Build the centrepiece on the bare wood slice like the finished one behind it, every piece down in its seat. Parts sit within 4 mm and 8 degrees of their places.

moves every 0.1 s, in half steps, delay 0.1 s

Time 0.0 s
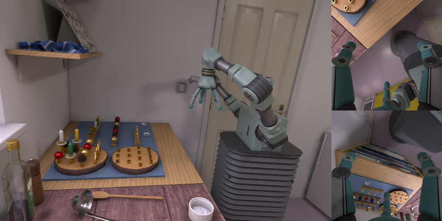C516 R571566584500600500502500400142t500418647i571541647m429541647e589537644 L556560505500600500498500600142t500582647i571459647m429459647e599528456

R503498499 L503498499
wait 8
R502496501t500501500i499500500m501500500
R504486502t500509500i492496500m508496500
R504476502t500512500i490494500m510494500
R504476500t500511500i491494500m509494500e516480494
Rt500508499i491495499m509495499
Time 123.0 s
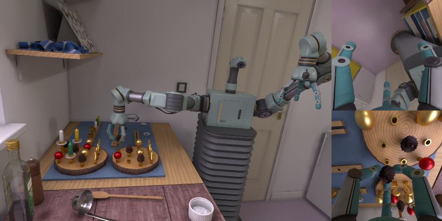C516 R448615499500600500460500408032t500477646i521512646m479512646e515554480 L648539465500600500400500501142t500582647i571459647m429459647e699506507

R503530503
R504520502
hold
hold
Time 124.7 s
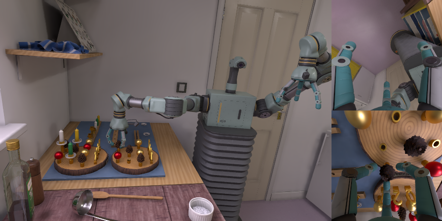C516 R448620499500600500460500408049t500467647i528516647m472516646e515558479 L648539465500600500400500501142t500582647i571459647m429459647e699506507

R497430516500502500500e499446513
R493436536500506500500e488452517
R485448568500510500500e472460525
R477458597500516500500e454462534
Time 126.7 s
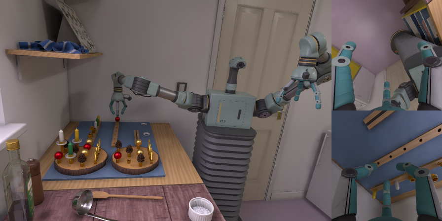C516 R427605586500600500423500436050t500467647i529516647m472516646e471545530 L648539465500600500400500501142t500582647i571459647m429459647e698507507

R465514638502522501500
R465518638499522502500
R466524636499522502500
R468534630500520500500
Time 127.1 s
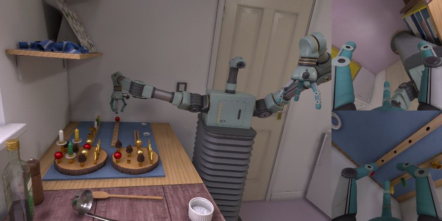C516 R421607608500600500416500446050t500467647i529517647m472516646e464554550 L648539465500600500400500501142t500582647i571459647m429459647e699507507

R474546613500516500500
R480552590500512500500e507596626
R489548559
R494536532
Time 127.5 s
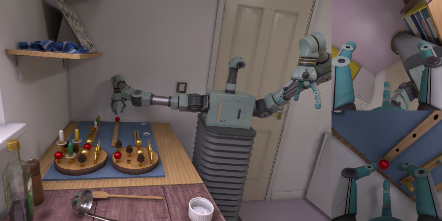C516 R417615625501600500411501454050t500467647i529517647m472516646e463573574 L648539465500600500400500501142t500582647i571459647m429459647e698507507

R499526513501502503500
R500518504
R501510503
hold
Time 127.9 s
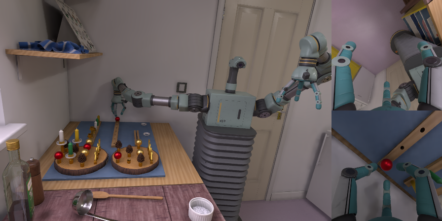C516 R416620627500600500411501455050t500467647i529517647m472516646e464576578 L648539465500600500400500501142t500582647i571459647m429459647e698507506

R503500503
hold
hold
hold
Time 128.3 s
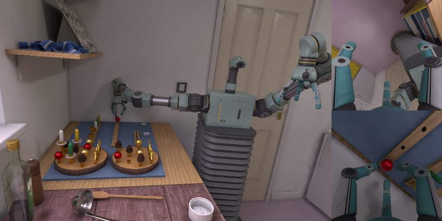C516 R416620628500600501411500455050t500467647i529517647m472516646e464576578 L648539465500600500400500501142t500582647i571459647m429459647e698507506

R502506501
R504516502
R504532502497500501500
R503542503
R503542503
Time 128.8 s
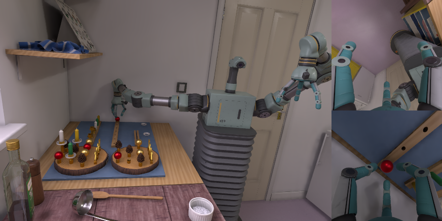C516 R417623627500600500411500455050t500467647i529517647m472516646e463576577 L648539465500600500400500501142t500582647i571459647m429459647e698507506

R501534503
R502520501
hold
hold
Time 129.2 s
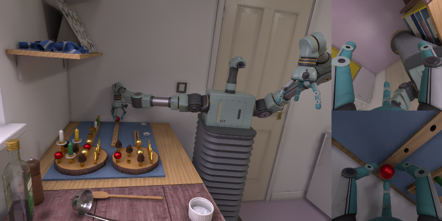C516 R417629628500600500411500455050t500467647i529517647m472516646e463578576 L648539465500600500400500501142t500582647i571459647m429459647e698507506

R503498503
hold
hold
Rt500504500i496498500m503498501
Rt500505500i495497500
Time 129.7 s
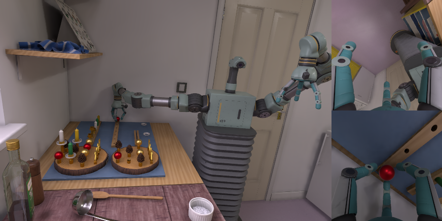C516 R417630628500600500411500455050t500467647i529517647m472516646e463578576 L648539465500600500400500501142t500582647i571459647m429459647e698507506

Rt500505500m504498500
Rt500505500i495497500m505497500
Rt500505500i495497500m505497500
Rt500505500i495497500m505497500
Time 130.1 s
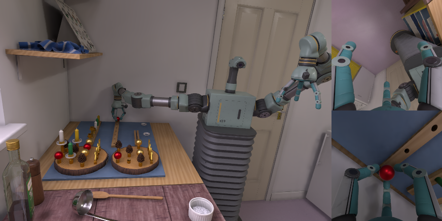C516 R417630628500600500411500455039t500473647i524514647m476514647e463578576 L648539465500600500400500501142t500582647i571459647m429459647e698507506

Rt500499500i500500499m505497500
Rt500505498i493496497m506497497
Rt500513494i484490492m514492492
Rt500516494i480489491m517490491
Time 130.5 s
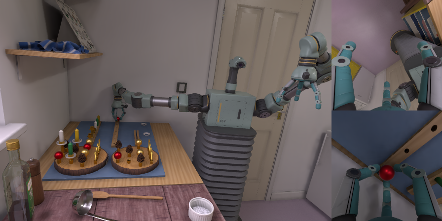C516 R417629628500600500411500455035t500474647i523513647m479512647e463578576 L648539465500600500400500501142t500582647i571459647m429459647e698507506

R502496501t500515494i481489491
R502488501
R502476501
R504462502
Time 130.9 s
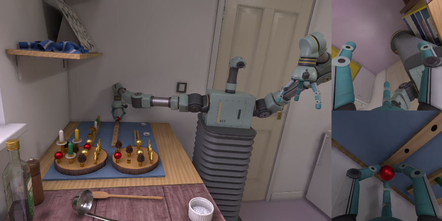C516 R417629627500600500411500455032t500476646i521513646m480511646e463577576 L648539465500600500400500501142t500582647i571459647m429459647e698507506

R505450494
R514444473500496500500
R525440448500492500500
R542442420500488500500
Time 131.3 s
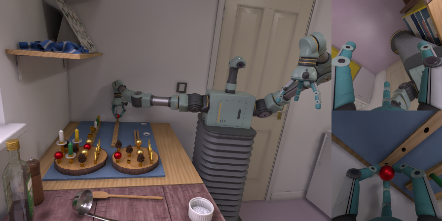C516 R417623626500600500411500455032t500476646i521513646m480511646e463575575 L648539465500600500400500501142t500582647i571459647m429459647e698507506

R556446398500484500500t500515494i481488490m518490491
R564454382501480498500t500517493i479486489m520489490
R567462374499478497500t500519492i477485487m522488488
R566468372500478496500t500520491i476484486m523487487
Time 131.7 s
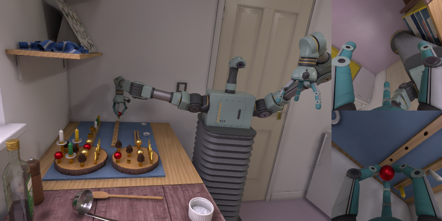C516 R423615612498600500414499449032t500476646i521513646m480511646e464553555 L648539465500600500400500501142t500582647i571459647m429459647e698507506

R566472372499480497500
R566472372501480498500
R566474372501480498500
R566474372501478498500
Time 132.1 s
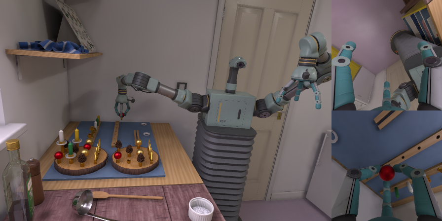C516 R433610592499600500420499439032t500476646i521512646m480512646e472539535 L648539465500600500400500501142t500582647i571459647m429459647e698507507

R565476374499480497500
R567478374499480497500
R566480376499480497500e591472398
R565482374498480499500e599476402
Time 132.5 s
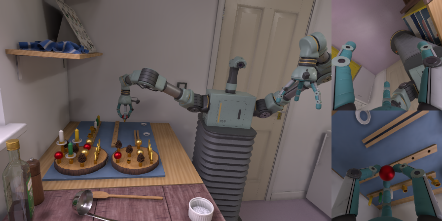C516 R442606571500600500428500431032t500476646i521512646m480512646e483532517 L648539465500600500400500501142t500582647i571459647m429459647e699506507

R565482374500480500500t500518492i478486488m520488489e603480406
R565484374500480500500t500514494i482488491m515490492
R565484374500480500500
R565486374498480499500
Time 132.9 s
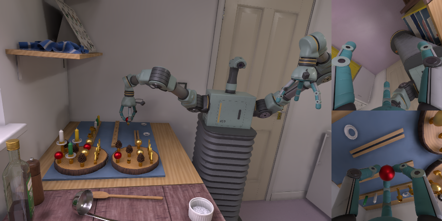C516 R452604550500600500436500423032t500476646i522512646m480512646e499529501 L648539465500600500400500501142t500582647i571459647m429459647e698506507

R565488374498480499500m516491492
R565490374499480497500
R565494374501478498500e616512442
R565496374500478500500
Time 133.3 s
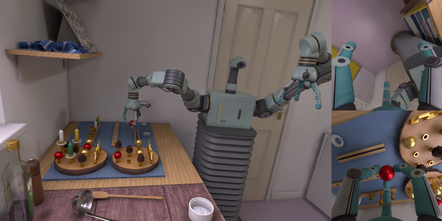C516 R461602530500600500445500417032t500476646i522512647m480512646e516530489 L648539465500600500400500501142t500582647i571459647m429459647e698506507

R564500375498480499500
R561508383498482499500
R556516394498484499500
R542528420500486500500
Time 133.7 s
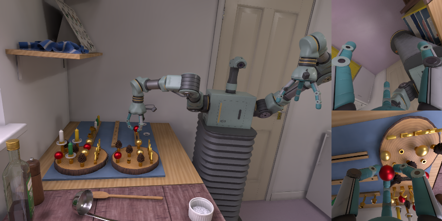C516 R471602509500600500454500411032t500476646i522512647m480512646e533532481 L648539465500600500400500501142t500582647i571459647m429459647e698506507

R527538449
R513542475
R506538492e505530489
R503530499
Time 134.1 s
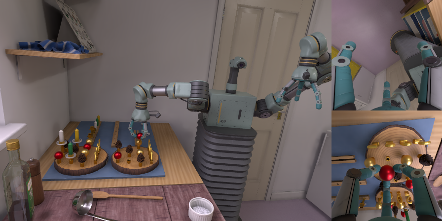C516 R476608498500600501460501408032t500476646i522512647m480512646e541539476 L648539465500600500400500501142t500582647i571459647m429459647e698506507

R502520501498500499500
R501512503
hold
R501502503
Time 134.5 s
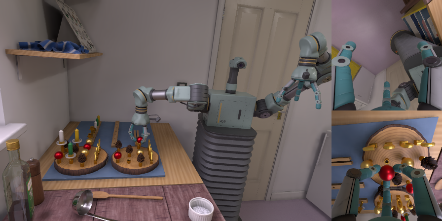C516 R476612498500600500460500408032t500476646i522512647m480512646e541541475 L648539465500600500400500501142t500582647i571459647m429459647e698506507

hold
hold
hold
R501506503
R501516503499500502500
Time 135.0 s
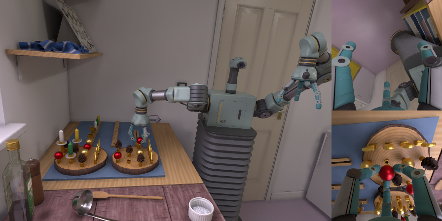C516 R476613498500600500460500408032t500476646i522512647m480512646e541542475 L648539465500600500400500501142t500582647i571459647m429459647e698506507

R500528504
R498536504
R498534504
R499528502
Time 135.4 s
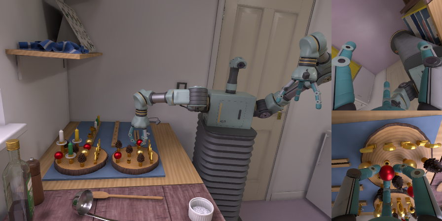C516 R476617498500600500460500408032t500476646i522512647m480512646e540545474 L648539465500600500400500501142t500582647i571459647m429459647e698506507

hold
Ri483488491m515490493
hold
hold
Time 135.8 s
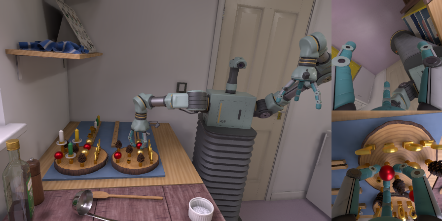C516 R476621498500600500460500408032t500476646i522512646m480511646e540548473 L648539465500600500400500501142t500582647i571459647m429459647e698506507

R501504503t500511496i487490494m512492495
R501508503t500504499i495497499m504497499
R501510503t500499500i501500500m499500500
R501508503t500498500i502501500m498501500
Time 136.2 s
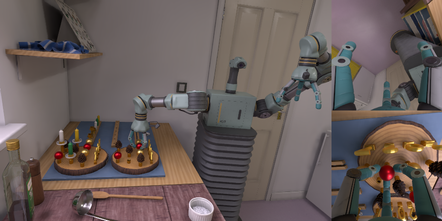C516 R476622498500600500460500408034t500475647i522513647m479512647e540549473 L648539465500600500400500501142t500582647i571459647m429459647e698506507

Rt500497499i503501499m498502499
Rt500496499i503502499m497502499
R502488501t500496500i503502500m496503500
R502472501
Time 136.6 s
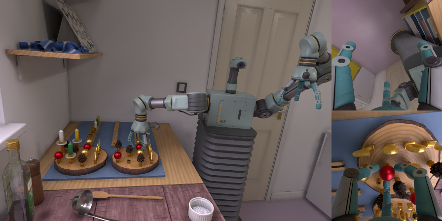C516 R476623498499600500460500408041t500471646i525515646m477514646e540550473 L648539465500600500400500501142t500582647i571459647m429459647e698506507

R502448501
R501430503e511446514
R501428503m499500500
R500440504
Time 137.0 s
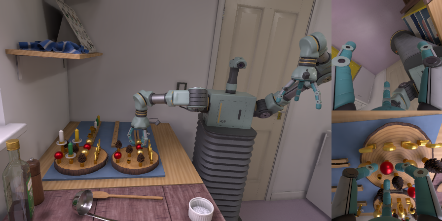C516 R476615498499600500460500408045t500469647i527515647m474515647e540545474 L648539465500600500400500501142t500582647i571459647m429459647e698506507

R500462504
hold
hold
hold
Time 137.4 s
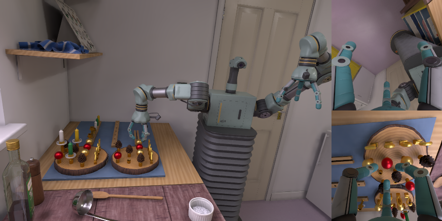C516 R476610498499600500460500408046t500469647i527515647m473515647e541539476 L648539465500600500400500501142t500582647i571459647m429459647e698506507

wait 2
R497488503t500505500i495497500m504498500
R488478508
R462466516t500505500m504498500
R436460526t500505499i494496498m506496498
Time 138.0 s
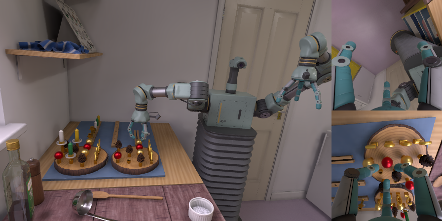C516 R475608498499600500460500408039t500473647i524514647m476514647e541538476 L648539465500600500400500501142t500582647i571459647m429459647e698506507

R407462537t500501500i499500500m501499500
R386466545e391478539
R372474551i502501501m499501501e379486547
R367482553e373494553
